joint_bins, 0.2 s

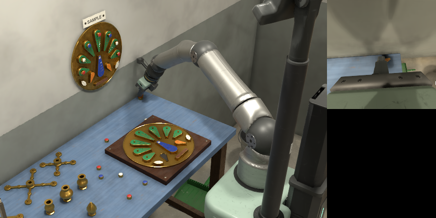R joints 26 66 4 59 19 28 -40, 772 -276 25, 51 0 -86, 0 -100 0, 0. Torso joints 485. Camera -382 1093 1124, 50 -67 -55, -80 -60 0

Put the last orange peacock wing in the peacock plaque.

130 117 132 152 129 115 124 0 128
